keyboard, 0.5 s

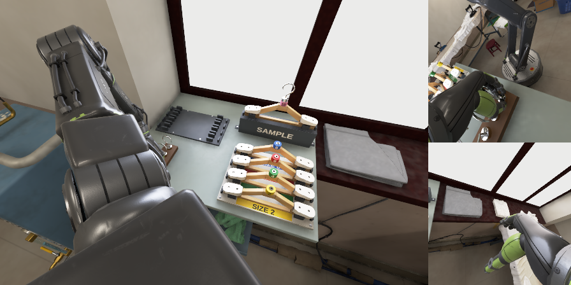R 518 241 154, 0 100 0, 81 0 59, 96, tips 15 -12 123, 21 106 124, 4 106 125, -13 107 122, -28 104 102. L -241 620 417, 0 100 0, -57 0 82, 15, tips 14 -31 124, 25 -61 125, 5 -61 124, -10 -40 61, -21 -40 55. Base. Head 54 48. Camera 640, 0 74 67, 100 0 0

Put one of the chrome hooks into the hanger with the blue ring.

L> d3 r19 s1 q1 x13 thumb -2 17 9 index 1 -9 4 middle 1 -9 5 ring 0 -1 -3 little 0 -1 -3
